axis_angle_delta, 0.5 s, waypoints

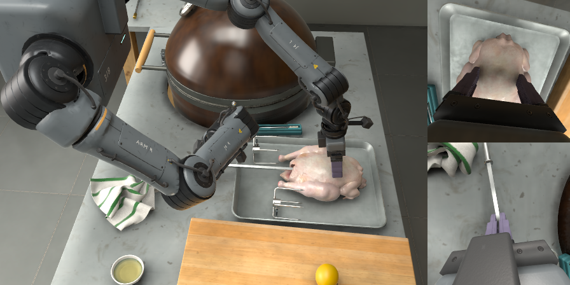R 233 113 43, -39 23 -89, 0 97 25, 8. L 636 110 88, 17 0 -98, 0 -100 0, 81. Base. Camera 425 -831 1102, -11 70 -71, 99 11 -4

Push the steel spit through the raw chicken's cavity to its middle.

right position: 7.8 0.1 -0.2; rotation: -0.42 -0.88 -0.22 11.7; gripper: 0.0
left position: -0.1 0.0 -0.6; rotation: -0.22 -0.97 0.11 0.2; gripper: 7.8
base: 0.0 0.0 0.0
